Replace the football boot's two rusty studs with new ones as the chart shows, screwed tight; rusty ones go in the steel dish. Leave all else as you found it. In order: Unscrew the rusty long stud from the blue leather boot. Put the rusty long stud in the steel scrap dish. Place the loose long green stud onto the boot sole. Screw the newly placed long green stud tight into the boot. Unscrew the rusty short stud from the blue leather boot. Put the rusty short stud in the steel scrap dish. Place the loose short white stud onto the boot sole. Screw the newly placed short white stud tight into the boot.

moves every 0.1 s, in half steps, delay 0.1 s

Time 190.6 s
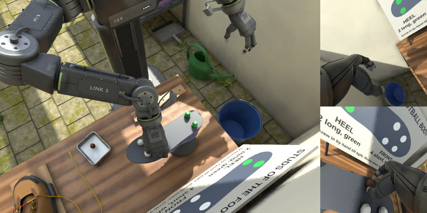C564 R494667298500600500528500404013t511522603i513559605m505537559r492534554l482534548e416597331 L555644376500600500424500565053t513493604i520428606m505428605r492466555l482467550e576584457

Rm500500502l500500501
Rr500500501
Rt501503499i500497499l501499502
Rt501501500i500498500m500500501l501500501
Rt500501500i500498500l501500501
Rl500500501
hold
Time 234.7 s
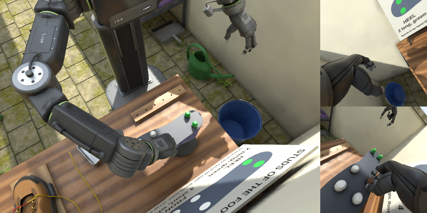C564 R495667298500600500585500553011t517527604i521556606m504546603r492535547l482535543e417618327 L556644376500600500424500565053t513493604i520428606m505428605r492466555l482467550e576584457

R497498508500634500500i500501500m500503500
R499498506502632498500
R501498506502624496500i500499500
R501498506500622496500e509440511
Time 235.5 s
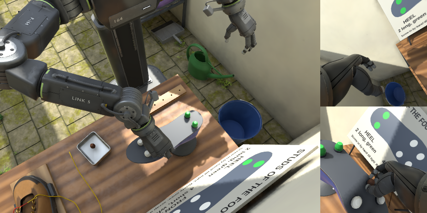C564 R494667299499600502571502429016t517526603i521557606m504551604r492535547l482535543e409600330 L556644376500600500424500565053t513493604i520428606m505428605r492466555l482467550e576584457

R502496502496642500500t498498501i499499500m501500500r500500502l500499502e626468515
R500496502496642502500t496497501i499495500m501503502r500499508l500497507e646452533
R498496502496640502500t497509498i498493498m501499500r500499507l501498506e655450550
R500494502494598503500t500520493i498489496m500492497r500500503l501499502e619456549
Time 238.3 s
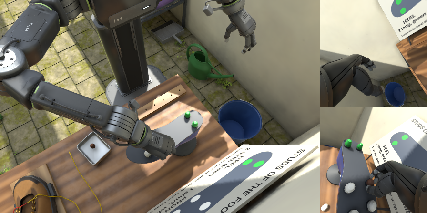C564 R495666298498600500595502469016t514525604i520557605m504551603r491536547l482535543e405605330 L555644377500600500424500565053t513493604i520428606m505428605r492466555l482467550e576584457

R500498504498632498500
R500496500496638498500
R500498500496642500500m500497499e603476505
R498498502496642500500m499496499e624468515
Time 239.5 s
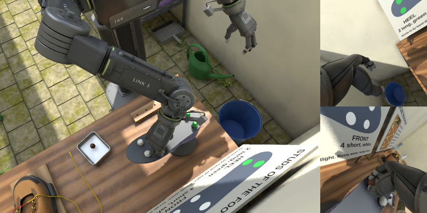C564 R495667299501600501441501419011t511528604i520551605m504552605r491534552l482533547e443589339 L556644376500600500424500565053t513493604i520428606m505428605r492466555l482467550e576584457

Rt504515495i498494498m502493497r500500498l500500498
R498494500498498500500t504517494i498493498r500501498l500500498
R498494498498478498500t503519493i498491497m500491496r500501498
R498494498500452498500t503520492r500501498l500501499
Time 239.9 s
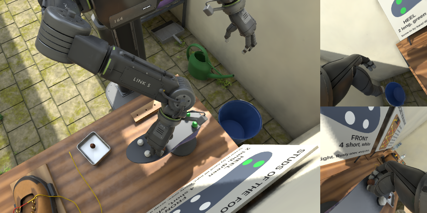C564 R495667299500600500440500420012t513527604i520552605m505551605r491534549l482534544e444589339 L556644377500600500424500565053t513493604i520428606m505428605r492466555l482467550e576584457

R498496498500416500500t503519493
R498496498500388500500t502518493i499492497m501492496r500501499e397506469
R500496500500368498500e361544454
R502496500500362498500t501517494m501495497e351570455
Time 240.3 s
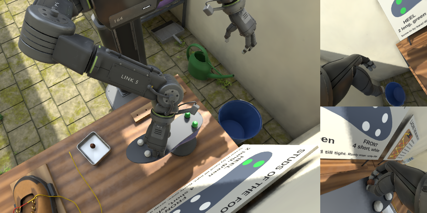C564 R495667299499600500468500405011t514527604i520552605m504549604r491535547l482535543e434587336 L556644377500600499424500565053t513493604i520428606m505428605r492466555l482467550e576584457

R504494500500358498500t499517494i498490497
R504494502500358498500t499518493i497488496
R506494503500364498500m501499499
R504494504498370496500t501519492i498486495m500497499
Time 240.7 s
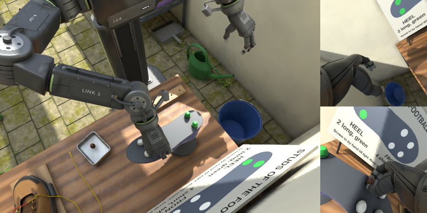C564 R494667299498600502556502417009t514528604i520553605m504546603r491536547l482535543e411597331 L555644376500600500424500565053t513493604i520428606m505428605r492466555l482467550e576584456

R504494502499374494500t502520492m500495498e469574489
R502496504500374496500
R502496504502372496500
R503496506502366496500t503518493i497488496m501496499
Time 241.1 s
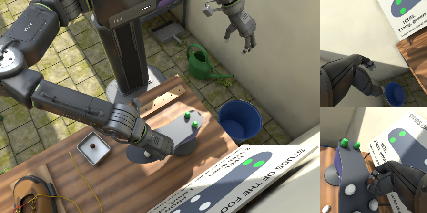C564 R494667298498600501598502478009t512529604i521553605m504547603r491536547l482535543e405608329 L555644376500600500424500565053t513493604i520428606m505428605r492466555l482467550e576584457

R501496506501372494500t501509497i498494498m500498499e583548490
R501496508501392494500t499500500i500499500m500499500
R499496508500450496500t500499500i501500500m500501500
R499496506498528500500t500499500i500501500m500502500e478488502
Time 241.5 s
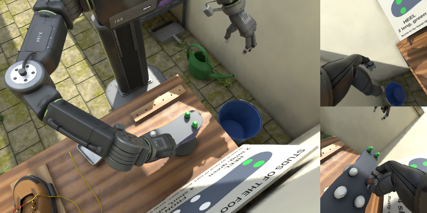C564 R495666298500600501587500549010t512528604i520554605m504547603r491536547l482535543e416617327 L556644376500600500424500565053t513493604i520428606m505428605r492466555l482467550e576584457

R496496504498592502500t500499500i500503500m500503500
R494498505498628502500t500499500i500503500m500503500e421442511
R496498504500634500500
R498498504500628496500i500500499m500501499
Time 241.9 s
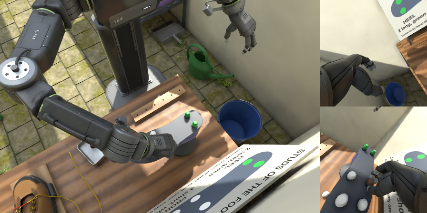C564 R495666298498600500599502517015t512525604i521556605m504551604r491536547l482535543e409613328 L555644377500600500424500565053t513493604i520428606m505428605r492466555l482467550e576584457

R499498506500622496500i500499500e497428514
R499498506498624496500e513460507
R500496504498630496500t501499500m500501501r500499501l500500501
R500496502496636496500
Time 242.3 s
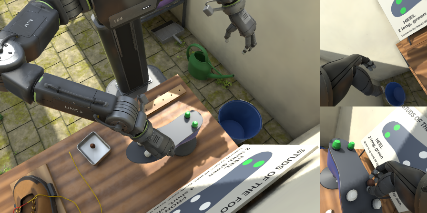C564 R494667299498600502584503445017t512525604i521556605m504552603r491536547l482535543e406601330 L556644376500600500424500565053t513493604i520428606m505428605r492466555l482467550e576584457

R502494500494640499500e588480500
R502496500494642501500e613472508
R502496502494642501500t500502500i499497500m501500501r500499507l501498506e635452524
R498498502496640502500t500503500i499498500m501501501e650442542
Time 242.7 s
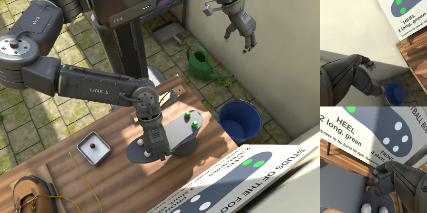C564 R495666299500600502518502402018t512524604i521555605m504552604r492535548l481535544e418599330 L555644376500600500424500565053t513493604i520428606m505428605r492466555l482467550e576584457

R498494502494628503500t501512497i498494498m501496499r500499504l501499504e645446553
R498492500494572503500t502522492i498489496m500491496r500501499l500500499e597454545
R498492498494502501500t504527488i498486495m499487494r500500498
R496494496496436500500m499486493r500500498
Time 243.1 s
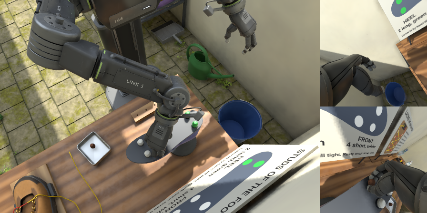C564 R495667299500600501450501414012t512528604i520553605m505553605r492534554l482533549e440590337 L556644376500600500424500565053t513493604i520428606m505428605r492466555l482467550e576584457

R494494499498392498500i498486495m499485493r500500498l501501498e401502475
R496496500500370498500t504526488m500487494r500500498e361544456
R496494498500362498500r500500498l501501498e349570456
R496494498498360498500t503523490i497488496r500500498l500500498
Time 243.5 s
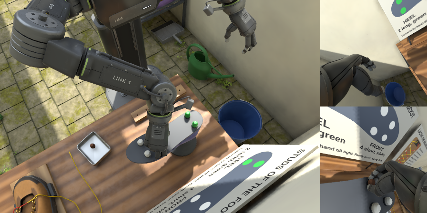C564 R495667299500600501487501401011t513528604i520551605m504551604r492534551l482534546e428589334 L556644377500600499424500565053t513493604i520428606m505428605r492466555l482467550e576584457

R498494498498360498500t502522491i498489496m501489495r500500498
R500496502500364498500t499520492i498490496m501492496r500501498l500500498
R502494502500370496500t497516494i498491497m501495498
R504494504500374496500t497512495i497491497m501497498r500501499l500501499e469574489
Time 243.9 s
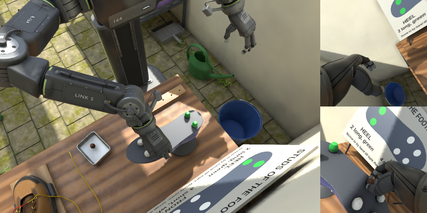C564 R494667298498600501571503430010t515529604i521553606m504549604r492534549l482534544e408599331 L555644376500600500424500565053t513493604i520428606m505428605r492466555l482467550e576584457

R505494506500374496500t497510497i498491498m501500500r500501499
R505494508500370496500t498509497m501502501
R503496506502364496500t501512496i498488496m500501500
R503496508501372494500t502506498i499494498m500499499e585542490
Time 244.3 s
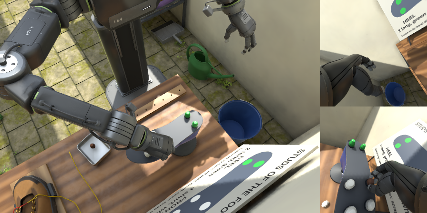C564 R494666298497600500599503487009t511529603i521554606m505548604r492535548l482535543e406611328 L555644376500600500424500565053t513493604i520428606m505428605r492466555l482467550e576584457

R501496508502394496500t502500500i499501500
R501496508502450496500t502499500i500502500m500500499
R499496506500528500500t502499500i500503500m500501500
R497498506498592502500t501499500i500503500m500502500e432472504
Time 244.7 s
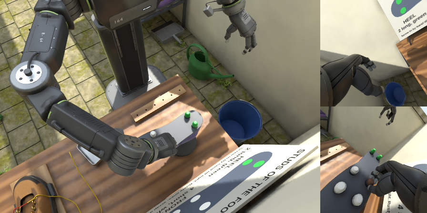C564 R495666298501600501583499555012t511527604i520554606m505549603r492536547l482535543e418617327 L556644376500600500424500565053t513493604i520428606m505428605r492466555l482467550e576584457

R494498505498626502500t501499499m500502500
R496498504498634500500m500502500e441426515
R498498504500628496500
R499498506500622496500e499426514
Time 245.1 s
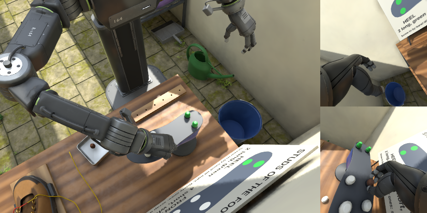C564 R495666298498600500600502497017t512525603i520557606m505552604r492536547l482535543e406610329 L555643377500600500424500565053t513493604i520428606m505428605r492466555l482467550e576584457

R499498506500624496500e513460507
R500498504498630498500t500500501r500499501l500499501
R500496500496636498500m501500500
R500496500494640499500e588480500
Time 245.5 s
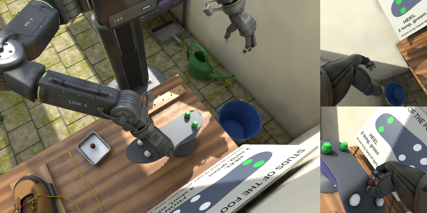C564 R495666299499600502572503430018t512525603i520557606m505553604r492535548l482535543e407601330 L556644376500600500424500565053t513493604i520428606m505428605r492466555l482467550e576584457

R500496500494642499500r500500501e611472508
R500496502494642501500t501501500i500495499m500500501r500499507l501499506e635452524
R500498502494640503500t502504499i499496499e652442542
R498494500494632505500t503515496i499491498m499495499r500500504l500499503e652448554
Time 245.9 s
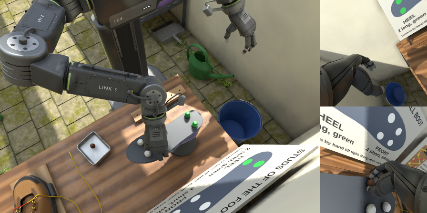C564 R495667299501600502508502400018t511525604i520557606m506553604r492535549l482534544e423596331 L555644376500600500424500565053t513493604i520428606m505428605r492466555l482467550e576584457

R498492500494594503500t503525490i498488496m499489495r500501498l500501498e610468544
Rt504526488i498487495m499488494r500500497l500500498e561486527
R496492498496520500500t505526489i498486495m500487494l501500498
Rm500486494r499500498l500500498
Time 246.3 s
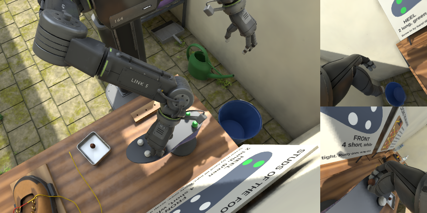C564 R495667299500600501442501419011t511529603i520553605m504553605r492534552l482533547e442590338 L556644377500600500424500565053t513493604i520428606m505428605r492466555l482467550e576584457

Rr500500498
Rt505525489m500487494r500500498l500500498
R498494498498488500500t505521491i497490496m500490495r500500498l500501498
R498494498498466500500t505518493i497492497m500492496r500500498
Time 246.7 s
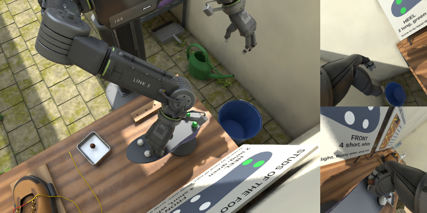C564 R495667299500600500439500420011t511528604i521551605m505552605r492534550l482533545e443590338 L556644377500600500424500565053t513493604i520428606m505428605r492466555l482467550e576584457

R498494496498434500500t504515495i498493498m500493497r500501498
R498494496500400498500t503514495l500501499e414492478
R498496498500374498500m500494497e374524461
R500496500500362498500m500496498r499501499e351562453
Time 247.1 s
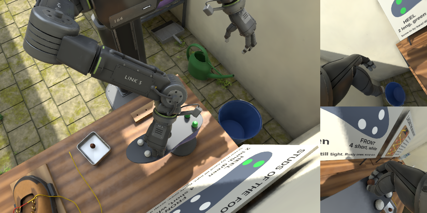C564 R495667299499600500468500405012t513527604i520552605m505551605r492535548l482535543e436588337 L556644377500600499424500565053t513493604i520428606m505428605r492466555l482467550e576584457

R502494498500358498500t500514495
R504494500500358498500t499516494i498490496
R502494502498362498500t500520492i498488496m501495498r500501500
R502494504498370496500t500523490m501494497
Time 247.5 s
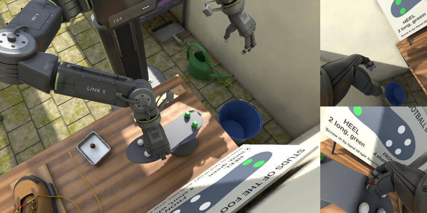C564 R494667299498600502547502412011t514527604i520552605m504550604r491535547l482535543e413596331 L555644376500600500424500565053t513493604i520428606m505428605r492466555l482467550e576584457

R504494504499376494500t501524490i497486495m501493497
R504494504500378496500t500522490i497485494e483584486
R507494505500374496500t499520492i497485495m500495498
R505494508500368496500t499517494i498487496m501500500
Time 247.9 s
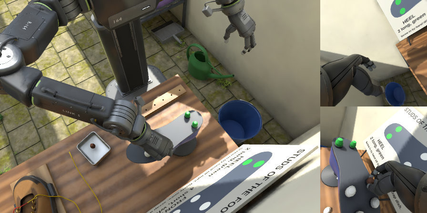C564 R494667298498600501594502467008t514530603i521555606m504546603r491536547l482535543e405605330 L555644376500600500424500565053t513493604i520428606m505428605r492466555l482467550e576584457

R503494508502364496500t501512496i498490497e577556487
R503494508503380494500t501505498i499497499e590536492
R501494510504410496500t502499500i500501500m500499499e582516497
R501494510502482498500t501499500m500500499
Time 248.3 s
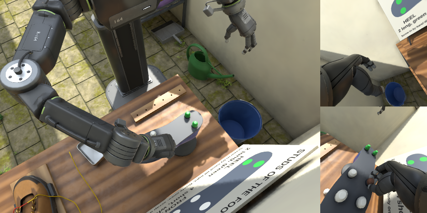C564 R495666298499600500591501541009t511530604i521554606m505548604r491536547l482535543e414617327 L556644376500600500424500564053t513493604i520428606m505428605r492466555l482467550e576584457

R497496508500556500500t501499500i500502500m500501499
R495496507498610502500t501499500i500503500m500502500
R495498507500632500500t502499499m500503500e425440513
R499498506500632498500i500501500
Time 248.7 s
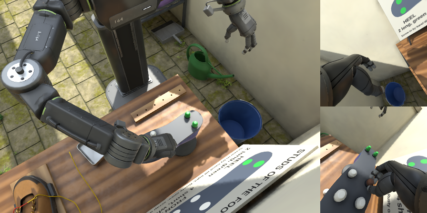C564 R495666298499600500596501528014t512526604i521556606m505550604r491536547l482535543e410615328 L556644377500600500424500565053t513493604i520428606m505428605r492466555l482467550e576584457

R501498506500624496500
R501498506500622496500e505440512
R501498506500626496500m500499499
R500496504498632496500
